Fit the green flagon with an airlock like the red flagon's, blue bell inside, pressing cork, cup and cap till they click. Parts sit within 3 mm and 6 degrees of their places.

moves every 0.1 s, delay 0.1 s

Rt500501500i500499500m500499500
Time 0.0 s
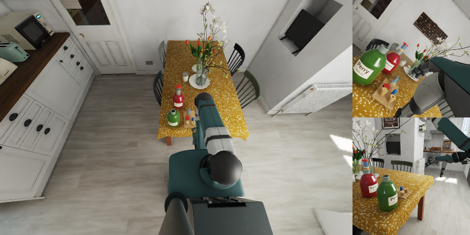C559 R532723337494588546498454589096t515488623i521606624m504606625e536627350

R502502503500501501500t500512501i500488501m500488500
R505506508499504503500t500511501i500486501
R508511513499506505500t500514501i500487500m500488500
R510514517499508507500t500508501i500497501m500498500
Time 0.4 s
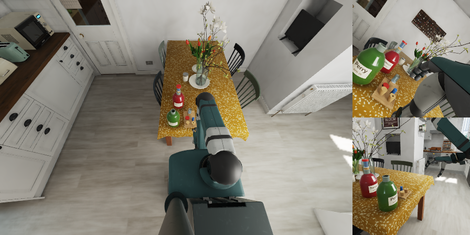C559 R534726340493589546505454589078t515500624i521591625m504594625e539627350

R512516520498510509500t501528499i499484500m500491500
R513517521498511511500t500508500i500494500m500497500
R513517521498512512500t501524497i500482498m500490499
R514516521498512513500t500488500i501507500m500499500
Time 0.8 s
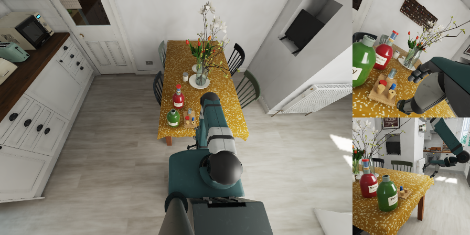C559 R539733349485588545526459588050t516519625i521580626m504588625e545626350

R513516520498512513500i500509500m500501500
R513516519499511513500
R513516519499511513500
R513516519499511514500
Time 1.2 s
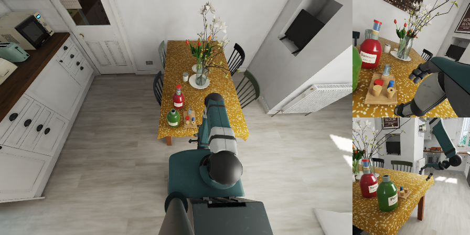C559 R544740358476585547549469582066t515507625i521588626m504588625e551628350

R513516520499511514500
R513517520499511513500
R512518520499511513500
R512520522499511514500
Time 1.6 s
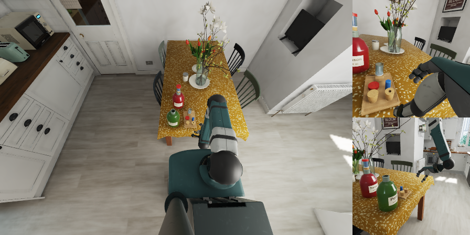C559 R549748367466579551567483572067t515506625i521588626m504588625e554630349

R511522524500510513500
R509523524500509512500
R507523523500507510500
R504523522500505508500
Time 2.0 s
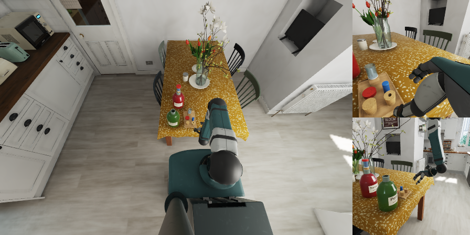C559 R552758378459572556578496562067t516506625i521588626m504588625e555637347

R502520519499503505500
R501515515
R500509509500500500500
R500504504
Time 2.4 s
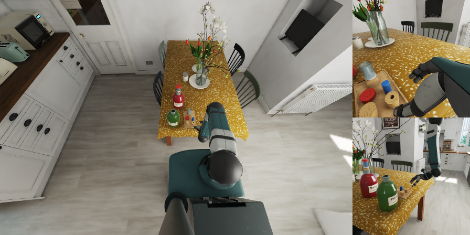C560 R552765385457570556580500560067t516506625i521588626m504588625e554642345

hold
hold
R500500500m500499500
R497503505500499500500t500503500i500496500m500495500
R493507510500498500500
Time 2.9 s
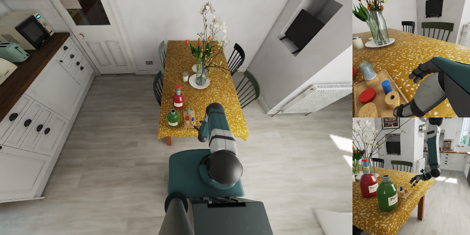C559 R551766386457571556579500561066t515506625i521588626m504587625e554643345

R489511514500497500500i500496500m500495500
R488514516500496499500t499503500i500495500m500495500
R489516514500497499500t499503500m500495500
R492516511500498500500i500495500m500495500
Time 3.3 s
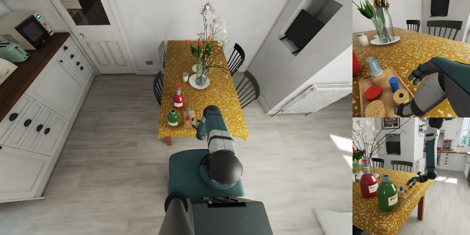C560 R546772392454571554576500565056t515510625i521582626m504580625e550649343

R495513507t500503500i500495500m500495500
R497510504500499500500t500503500i500495500m500495500
R499506502t500504500i500495500m500495500
Rt500504500i500495500m500495500
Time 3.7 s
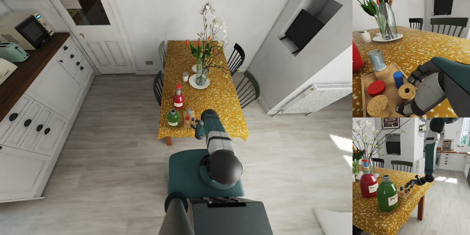C559 R545776395454571553575500566047t515513625i521576626m504574625e548654341

Rt500504500i500494500m500495500
Rt500505500i500494500m500495500
Rt500505500i500494500m500495500
Rt500506500i500494500m500495500
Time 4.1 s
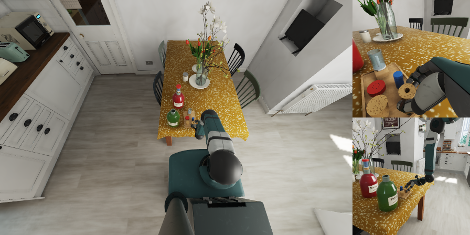C559 R545777395454571553575500566035t515518625i521568626m504568625e549654341

Rt500506500i500494500m500495500
Rt500506500i500494500m500495500
Rt500504499i500498499m500499499
Rt501509498i500495498m500499499
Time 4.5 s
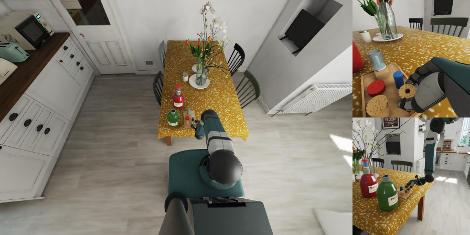C559 R545776395454571553575500566029t515521625i521565626m504565626e549654341

Rt501513497i500493497m500498498
Rt501514497i500492498m500496499
R500499500i500491498m500495499
R500491500
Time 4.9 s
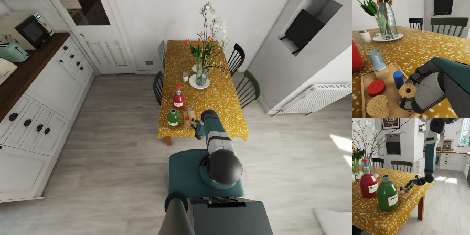C559 R545776395454571553575500566027t515523624i521565626m504565625e549653341

R500482500m500495498
R498472501
R496465501500499500500
R491457502500498500500
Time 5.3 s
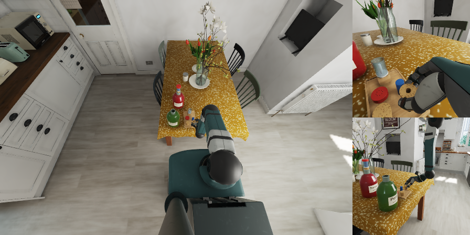C559 R544765395453571553575500566027t515523624i522564626m504565625e549642346

R486452502500497500500
R480451503500496500500
R476452504500495500500
R472453505500494500500
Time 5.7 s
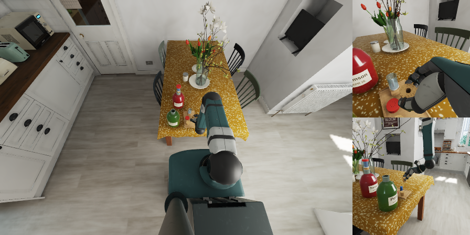C559 R537744396450571550571500571027t515523624i522564626m504565625e544621351

R469455506500493500500
R466457506500493501500
R464459505500493501500
R463461506500492500500
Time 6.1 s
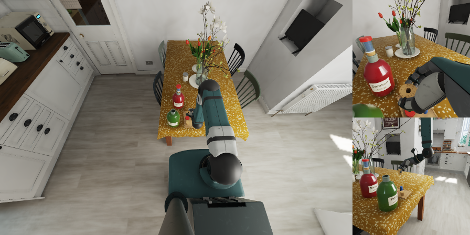C559 R523724398445571545563500577027t515523624i522564626m504565625e535601350

R462464506500492500500
R462470506500492500500
R463477506500493500500
R465488505500493501500
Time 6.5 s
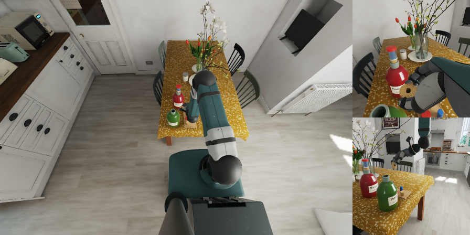C559 R507711400441571538554500584027t515523624i522564626m504565625e526588346

R468498505500494500500
R471505505500494500500
R474509504500495500500
R482511502
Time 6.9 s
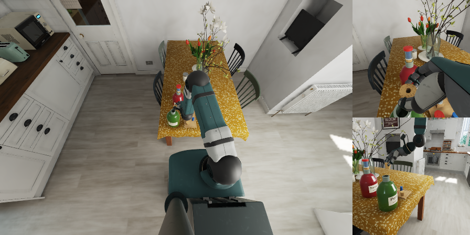C559 R494712402438571532546500589027t515523624i522564626m504565625e519590345

R491512501500499501500
R497507500
hold
R500500499
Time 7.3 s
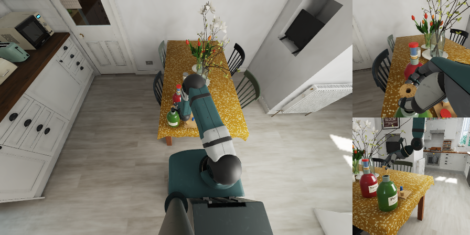C560 R491715402437571532545500589027t515523624i522564626m504565625e518593346

hold
R500501500500499499500
R500503501500499498500
R499505501499498497500
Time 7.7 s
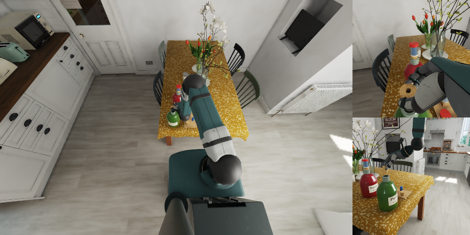C559 R491716402437571531545500590027t515523624i522564626m504565625e518594346

R499507501498498496500
R499508501498498496500
R499511500499498497500
R500513500
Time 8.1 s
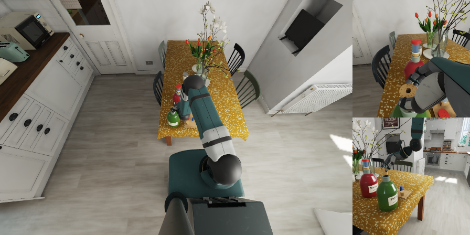C559 R491720403440575527541500591027t515523624i522564626m504565625e517596346

R500513500
R500513499
R500507500
hold
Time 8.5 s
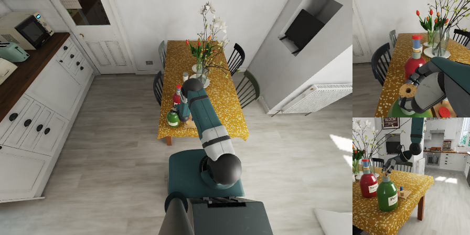C560 R491725403440575527541500591027t515523624i522565626m504565625e517601347

hold
R500501499t501509499i499493498m501496499
Rt500503500i500498500m500498500
Rt500499500i500501500m500501500
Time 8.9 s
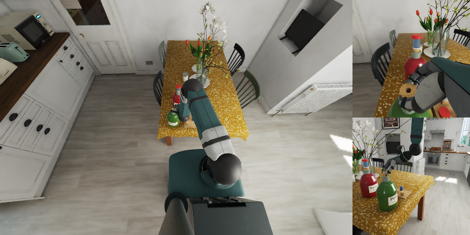C560 R491725403440575527541499591028t515523625i522566626m504566626e517601347

R500499499t500496500i500503500m500502500
R500496499t500494500i500505500m500504500
R500493500t500491500i500513499m500511499
R499489499t500496499i500510499
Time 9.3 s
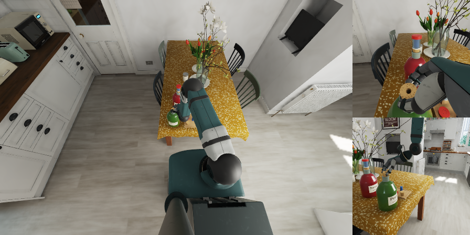C560 R491724403440576527541500591039t515517625i522572626m504572626e517599347

R498487497t500499500i499506500m500506500
R496489494500499500500m500501500
R493495490500498500500
R493500491500498500500i500499500
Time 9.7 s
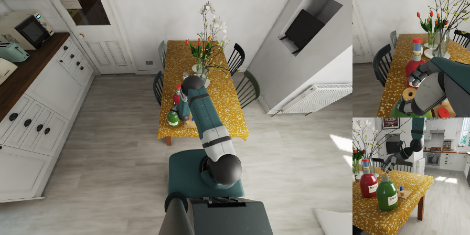C559 R489719400440575526540500592047t515516625i521578626m504578625e516595346

R495504493
R497507496
R498508499
R499509500
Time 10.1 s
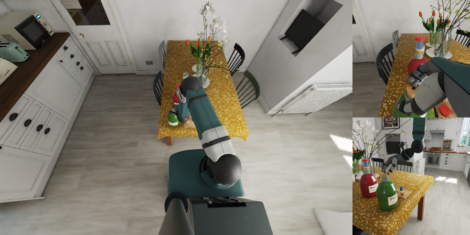C559 R488721398439575526539499592046t515516625i521577626m505577624e515597346

R498512499
R497514498m499502502
R497516498498499500500
R496516498m497503504
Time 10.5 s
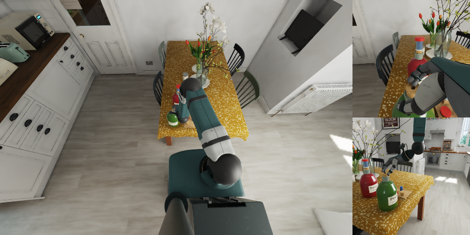C559 R488723400439575528538497592045t515516625i521577626m507575622e515600347

R495515497496500500500m496504505
R495514497m495505506
Rm494506506
R495514497t500495500i500506500m496513505
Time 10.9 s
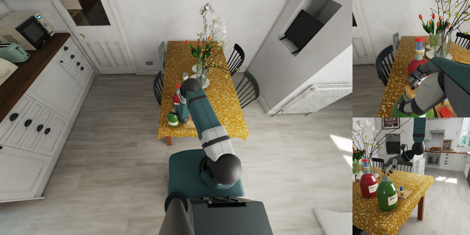C559 R488723400440575528538496592044t515516625i521577626m507574623e515600348

R495508497t500488500i500513500m494524504
R496500498496501501500m493527503
R497493500m492528502
R499489502m491528500
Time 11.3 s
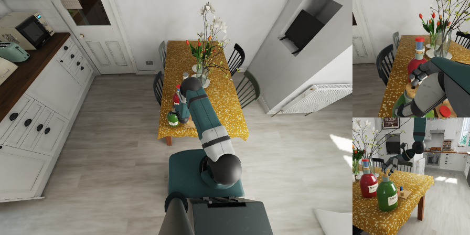C559 R489720398440575527539498592066t515505625i521589626m503583626e516596346

R505492503499502501500m493525499
R510498503500503502500m503497499
R517504504500505502500m506487500
R524510505500506502500m506486500
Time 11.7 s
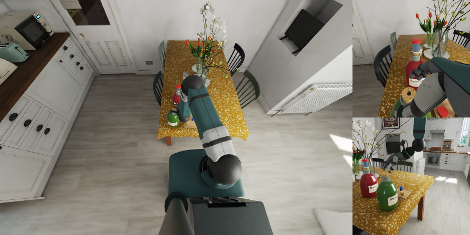C559 R493719400439574529543500590074t515504625i521590626m501598626e518595346

R533515507501508502500m503492499
R540519509502510503500
R543521510502511503500
R545522510502511503500
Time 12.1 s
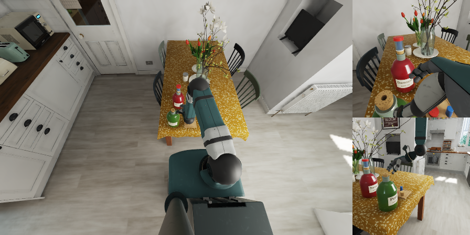C559 R508727403441571539555500583071t515504625i521590626m504590625e527604350

R547522510503512503500
R547523511503512503500
R546524512503511503500
R543525512503510502500
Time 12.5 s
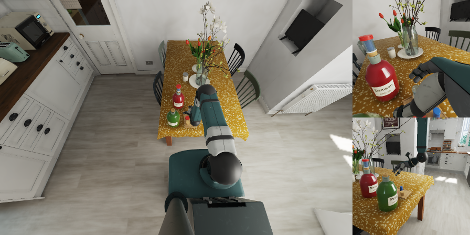C559 R528737409445566552569500573071t515504625i521590626m504590625e539617351

R538526513502509502500
R532526513502507502500
R524525513501505501500
R517523512500503500500
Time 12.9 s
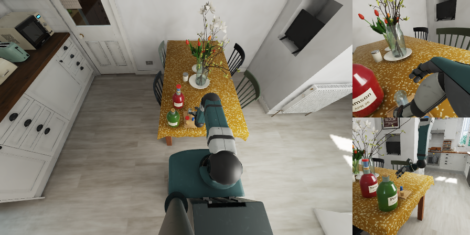C559 R541748415449563559576500565071t515504625i521590626m504590625e546631350

R511519511500502500500
R507514508
R504508504
hold
